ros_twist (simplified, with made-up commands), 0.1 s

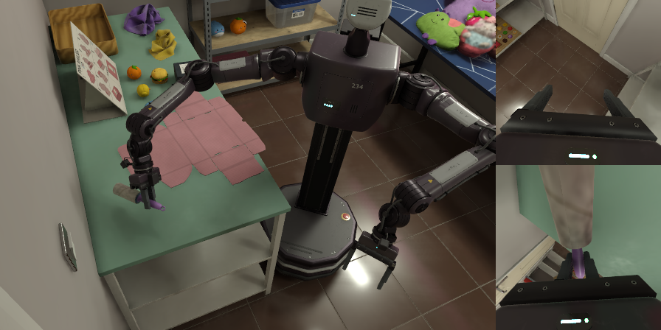R 556 -551 874, 48 30 -83, -88 19 -44, 20. L 618 183 927, 55 -15 -82, -27 -96 0, 100. Base. Camera 1248 -29 2015, -64 -17 -75, -30 95 4

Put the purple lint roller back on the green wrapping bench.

right_twist: {linear: {x: 0.016, y: -0.044, z: -0.120}, angular: {x: -0.04, y: 0.04, z: -0.09}}
right_gripper: {position: 0.000}
left_twist: {linear: {x: 0.005, y: -0.002, z: -0.003}, angular: {x: 0.00, y: 0.00, z: 0.00}}
left_gripper: {position: 0.100}
cmd_vel: {linear: {x: 0.000, y: 0.000}, angular: {z: 0.00}}
